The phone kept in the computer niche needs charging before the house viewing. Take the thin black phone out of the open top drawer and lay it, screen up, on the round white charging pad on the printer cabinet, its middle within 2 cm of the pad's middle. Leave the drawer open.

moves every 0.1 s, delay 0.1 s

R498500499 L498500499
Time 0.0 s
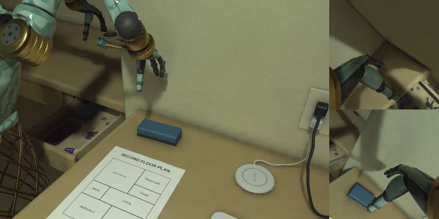C533 R493592426500600500547500588081t513490603i518589604m503590605e452514430 L442586498500600500453500412081t513510603i518411604m503411605e377522477

R496502502500497500500 L492500503
R492505505500493499500 L482500508
R488509509500489498500 L473500513
R484512513501486498500 L466500517
R481514515501484499500 L460500520
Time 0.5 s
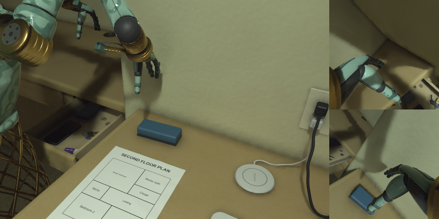C533 R489595429502600500536499593081t513490603i518589604m503590605e452515431 L434586503500600500452500412081t513510603i518411604m503411605e372521479

R478516517500482499500 L456500522
R476519519500481498500 L454500523
R473520521501481498500 L455500523
R471521522501481498500 L459500521
R469521523501481498500 L464501518
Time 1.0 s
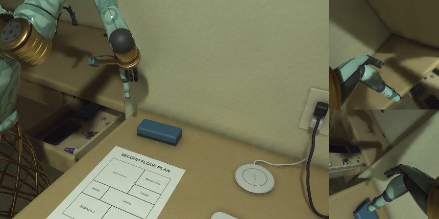C533 R476605440504600502501498600081t513490603i518589604m503590605e451521437 L411586515501600500452500412081t513510603i518411604m503411605e350519485

R466522523501482499500e488513514 L470500515
R464523524501482499500e492508508 L477500511
R462523524501481499500e497504504 L485500506
R461522525501481498500e499504503
R461522525501482498500e499507505
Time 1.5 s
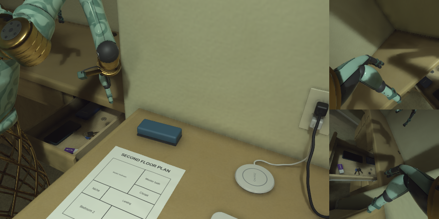C533 R456618454507600504466498594081t513490603i518589604m503590605e446526443 L398586522500600500452500412081t513510603i518411604m503411605e336522485

R460522525501482499500e500511506
R460522525501483499500e502514507
R459521525501483499500e502517507
R459521524501484499500e502520508
R460521524501485499500e502523508
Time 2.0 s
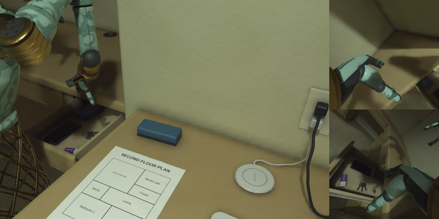C533 R434631469508599507437499577081t513490603i518589604m503590605e445532446 L398586522500600500453500412081t513510603i518411604m503411605e337522485

R461520523501486499500e502527508
R464519522502487499500e501527507
R467519520501488499500e500529506
R469519518501489500500
R472518517501491500500
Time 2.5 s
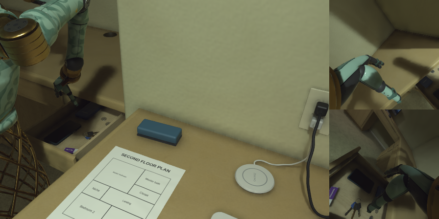C533 R413642481507599510419500559081t513490603i518589604m503590605e444546451 L398586522500600500453500412081t513510603i518411604m503411605e337522485

R475517515501492499500
R479516511501493499500
R484515508501496500500
R491511505501498500500
hold
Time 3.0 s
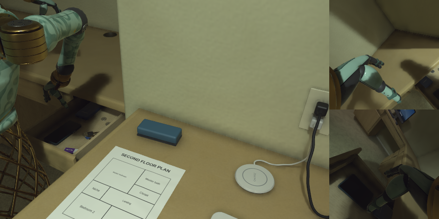C533 R400651488507599511412500548081t513490603i518589604m503590605e440561452 L398586522500600500453500412081t513510603i518411604m503411605e337522485

hold
hold
hold
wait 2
R499499495
R499499494 L500499497
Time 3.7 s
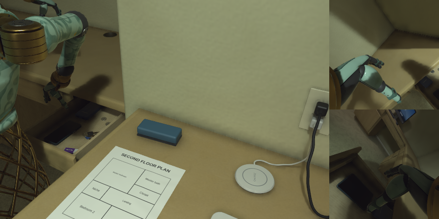C533 R400652489507599512412500548081t513490603i518589604m503590605e440563451 L398586522500600500453500412081t513510603i518411604m503411605e337522485

hold
hold
hold
L501501498
R500503497e503507499 L500505498e502506502
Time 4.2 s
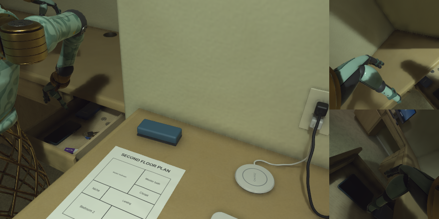C533 R400652488507599512412500548081t513490603i518589604m503590605e439563452 L398586522500600500453500412081t513510603i518411604m503411605e337522485

R500511497e503514499 L500511498e501513502
R500518497e502522499 L500518498e502519502
R499523498e503528498 L500524498e503522503
R499523498e503528498 L500524498e503522503
R500519497e503523499 L500520498e502521502
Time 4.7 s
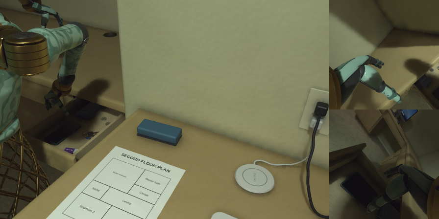C533 R400661488507599512412500548081t513490603i518589604m503590605e440571451 L398595522500600500453500412081t513510603i518411604m503411605e337529485

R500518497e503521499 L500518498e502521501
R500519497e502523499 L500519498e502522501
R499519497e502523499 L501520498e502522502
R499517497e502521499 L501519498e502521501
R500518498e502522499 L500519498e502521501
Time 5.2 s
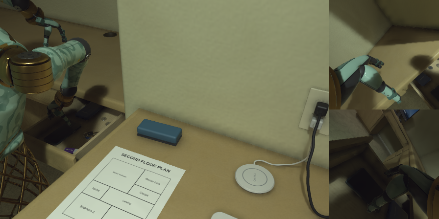C533 R400672488507599512412500548081t513490603i518589604m503590605e440582451 L398606522500600500453500412081t513510603i518411604m503411605e337540485

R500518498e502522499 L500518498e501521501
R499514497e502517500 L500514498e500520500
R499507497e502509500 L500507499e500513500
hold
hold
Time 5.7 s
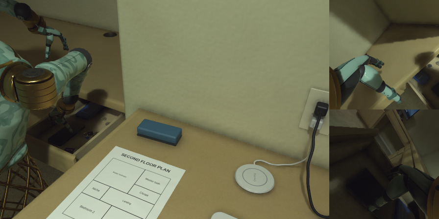C533 R400679488507599512412500548081t513490603i518589604m503590605e439590452 L398613522500600500453500412081t513510603i518411604m503411605e337549485

hold
hold
R504501497500499500500
R509504496
R512507496500499500500
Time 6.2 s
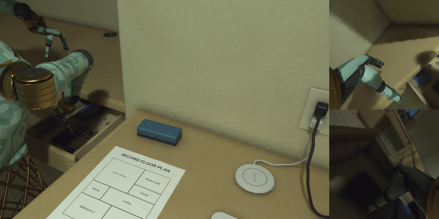C533 R402679488507599512412500547081t513490603i518589604m503590605e441591451 L398613522500600500453500412081t513510603i518411604m503411605e337549485

R512509496501498500500
R508511497501498500500
R504512497
R501510497
R499506497
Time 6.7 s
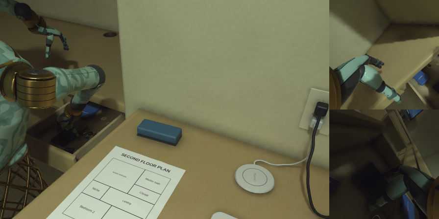C533 R406686488506599512411500545081t513490603i518589604m503590605e449601446 L398613522500600500453500412081t513510603i518411604m503411605e337549485

R499503497
R500502497
hold
hold
Rt500504501i500496501m500495501
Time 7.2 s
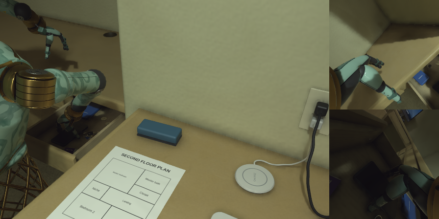C533 R406686488506599513411499545081t513490603i518589604m503590605e450604445 L398613522500600500453500412081t513510603i518411604m503411605e337549485

Ri500495501m500494500
Ri500494501
Rt500508501i500493501m500493501
Ri500492501m500493501
hold
Rt501506500i500493500m500494500
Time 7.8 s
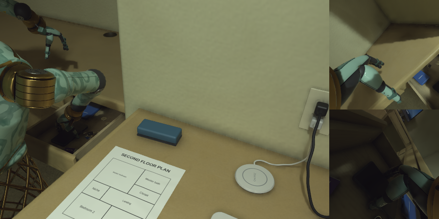C533 R406686488506599513411499545078t512495604i517585605m503585605e450604445 L398613522500600500453500412081t513510603i518411604m503411605e337549485

Rt501506500i500493501m500495500
Rt501506500i500492501m500495500
Rt501502500i500491501m500494500
Rm500499500
hold
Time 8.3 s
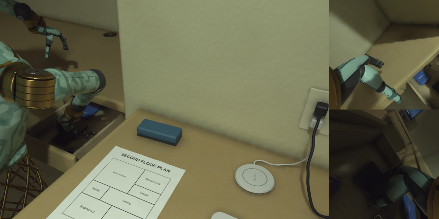C533 R406686488506599513411500545070t512498604i517582604m503579605e450604445 L398613522500600500453500412081t513510603i518411604m503411605e337549485

Ri501491501
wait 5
Rt501509501i500492501m501497500
Rt501523500i500484501m501493500
Rt502535497i500476500m500489499
Rt502537496i500475499m500487499
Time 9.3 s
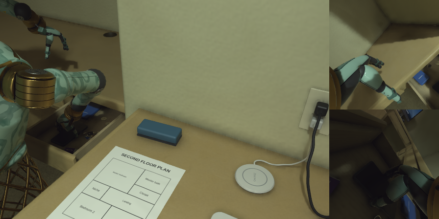C533 R406686488506599513411499545067t512500604i517579605m504579605e450604445 L398613522500600500453500412081t513510603i518411604m503411605e337549485

R500502497i500474499m500485499
R500499497
R499493497t503535495
R499484497
R499476497
R499469497
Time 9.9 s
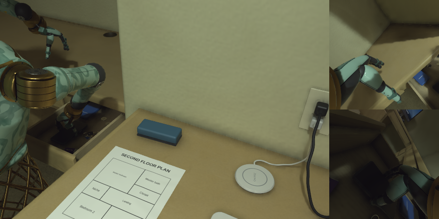C533 R406683488506599513411500545065t513501605i518578605m503578605e449598447 L398614522500600500453500412081t513510603i518411604m503411605e337549485

R499465496
R499468496
R498474496
R499485497
R499495497
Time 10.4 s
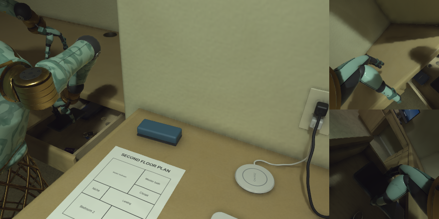C533 R406667488507599513411500545065t513501605i518578605m503578605e447579450 L398613522500600500453500412081t513510603i518411604m503411605e337549485

hold
L500500498
hold
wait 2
R499500498
Rt501536494
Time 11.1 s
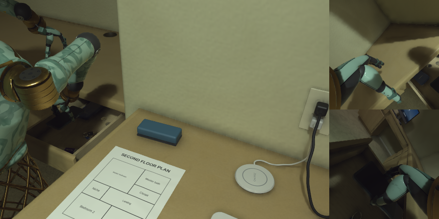C533 R406665488506599513411500545065t513501605i518578605m503578605e447578450 L398613522500600500453500412081t513510603i518411604m503411605e337549485

hold
hold
hold
R504495493
R509490488
R514487484
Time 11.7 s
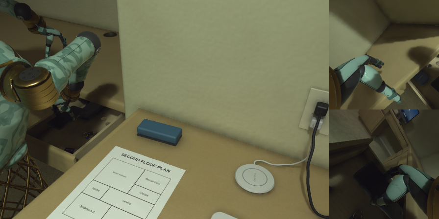C533 R407664487506599513411500545065t513501604i518578605m503578605e448577450 L398613522500600500453500412081t513510603i518411604m503411605e337549485

R517485480
R520482477
R523480475
R526478472
R528477470499501500500
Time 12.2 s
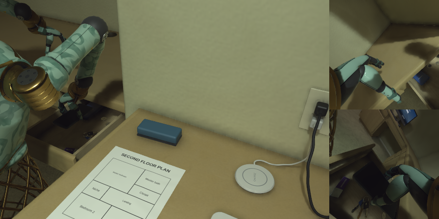C533 R419655476506599513411500545065t513501604i518578605m503578605e455565444 L398613522500600500452500412081t513510603i518411604m503411605e337549485

R529477469499502499500
R530476469500503499500
R532475468500505500500
R533476468499506500500
R534477468499508499500
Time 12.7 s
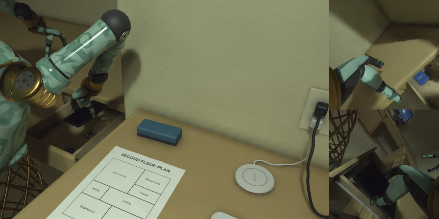C533 R436641460507599513414500551065t513501604i518578605m503578605e473554422 L398613522500600500452500412081t513510603i518411604m503411605e336549485

R534477470500509499500
R527481475499509500500
R521485480499508500500e501521452
R520487483499508499500e499533456
R515488486499506499500e499558463
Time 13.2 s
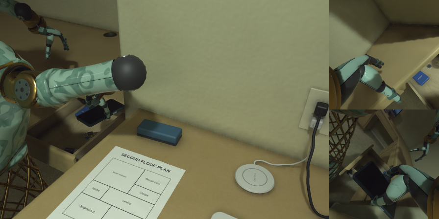C533 R452630446508599512423499564065t513501604i518578605m503578605e484565383 L398613521500600500452500412081t513510603i518411604m503411605e336549485

R512491489499506499500e496575476
R512494490499507499500e492561489
R512495489499508500500e490535493
R511494490499507500500e492518493
R510493490499507499500e494509494
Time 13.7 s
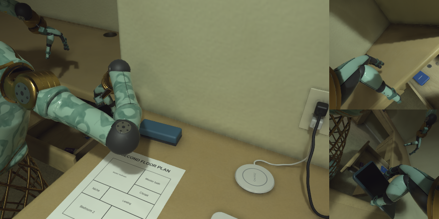C533 R459626442509599511431499573065t513501604i518578605m503578605e481596371 L398613522500600500453500412081t513510603i518411604m503411605e337549485

R513492489499508499500e495504492
R521488484499513500500e492504488
R528485479500517500500e488506486
R531485478500519499500
R531487478499520499500
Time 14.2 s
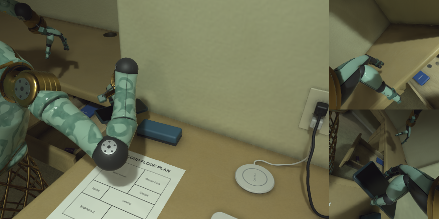C533 R471620434512599508450499587065t513501604i518578605m503578605e475602365 L398613521500600500453500412081t513510603i518411604m503411605e337549485

R530489479499520500500
R530490480499519500500
R530491480499519500500
R530492480499520499500e497496493
R530494480499520499500
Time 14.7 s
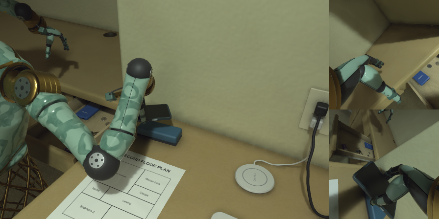C533 R489615423513599503484499599065t513501604i518578605m503578605e471605361 L398613522500600500453500412081t513510603i518411604m503411605e337549485

R530494480500519500500
R531495481500519500500
R531496481499520499500
R531497481499520499500
R531498481500519499500
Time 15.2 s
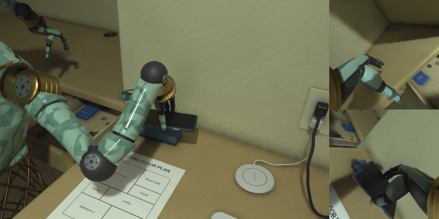C533 R506612412513599498521499598065t513501604i518578605m503578605e470603359 L398613521500600500453500412081t513510603i518411604m503411605e337549485

R532498481500519499500
R532498480499520499500
R532499480499520500500
R532499482500519499500
R531500482500519499500e508493506
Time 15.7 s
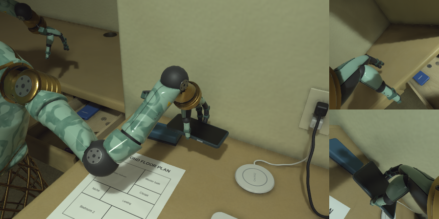C533 R524612402511599494554500584065t513501604i518578605m503578605e472600359 L398613521500600500453500412081t513510603i518411604m503411605e336549485

R530500482499520499500e508493507
R530500482499520499500
R529500483500520499500
R528501483500520499500
R527500484499519499500
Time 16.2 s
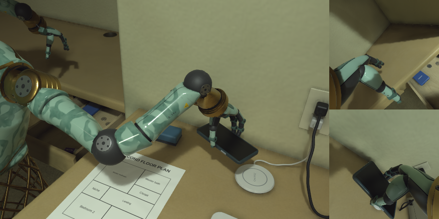C533 R542613393508599490581500559065t513501604i518578605m503578605e476595362 L398613521500600500453500412081t513510603i518411604m503411605e336549485

R525500485499519499500
R523500487500520499500
R520500488500520499500
R516500490499519499500
R513500491499516499500
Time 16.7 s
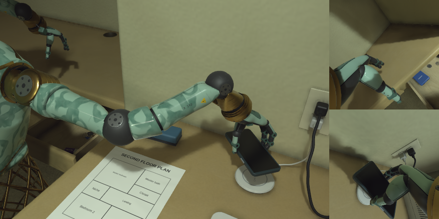C533 R555614386503599488597500526065t513501604i518578605m503578605e481587368 L398613521500600500453500412081t513510603i518411604m503411605e336549485

R509499493500513499500
R503498496500507499500
hold
hold
hold
hold
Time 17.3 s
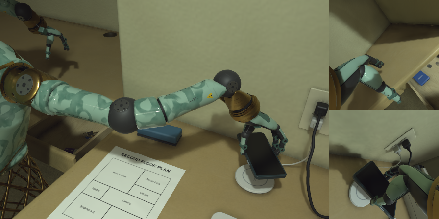C533 R559614384502599487599499511065t513501604i518578605m503578605e483582371 L398613521500600500453500412081t513510603i518411604m503411605e336549485

R497499500
R496498501
R495498501
hold
hold
R499511501499500500500
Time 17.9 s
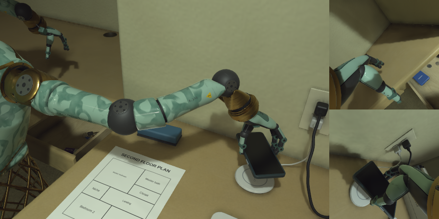C533 R558614384502599487599499511065t513501604i518578605m503578605e483583371 L398613521500600500453500412081t513510603i518411604m503411605e336549485

R500523502
R500528502499500500500
R500529501499500500500
R499525500499499500500
R497520500
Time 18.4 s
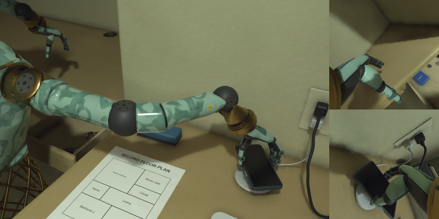C533 R560626385502599485599500511065t513501604i518578605m503578605e483584371 L398613521500600500453500412081t513510603i518411604m503411605e336549485

R496514499
R497508499
R497503500
hold
hold
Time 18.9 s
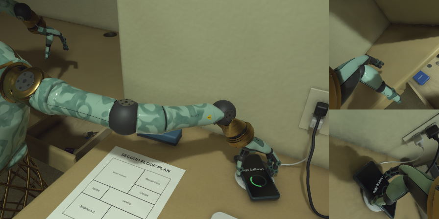C533 R560633385503599485599499512065t513501604i517578605m503578605e483584372 L398613521500600500453500412081t513510603i518411604m503411605e336549485

hold
R497501499t501527498i500482500m500489499
R497500499t500509500i500494500m500496500
Rt500499500i500501500m500501500
Rt500498500i500502500m500502500
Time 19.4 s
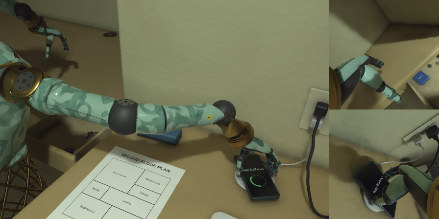C533 R560633385503599485599499512066t513501604i517578605m503579605e483584372 L398613522500600500453500412081t513510603i518411604m503411605e337549485

Rt500497500i500503500m500503500
R497499499t500497500i500504500m500504500
R497495499t500492499i500506500m500510500
R497491500t500494499m500511499
R497484500m500504500
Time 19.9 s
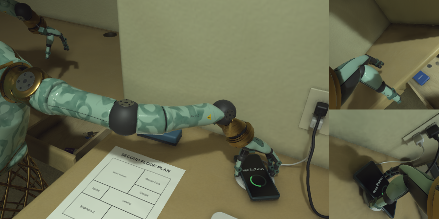C533 R560633385502599485599500512078t512495604i517585605m503585606e483584372 L398613521500600500453500412081t513510603i518411604m503411605e337549485

R495479500m500498500
R488474501
R481471502t500498500i500502499m500501500
R474470502m500502500
R470470502
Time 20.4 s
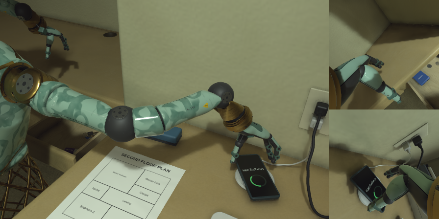C533 R556621386502599485599500512081t512490603i517587605m503588605e481586368 L398613522500600500453500412081t513510603i518411604m503411605e336549485

R470474501
R472478501
R477483502
R483488502
R490493501
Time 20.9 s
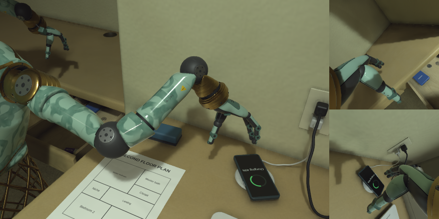C533 R542607387503599485599499512081t512489603i517589604m503590605e477591363 L398613521500600500453500412081t513510603i518411604m503411605e337549485

hold
hold
hold
hold
hold
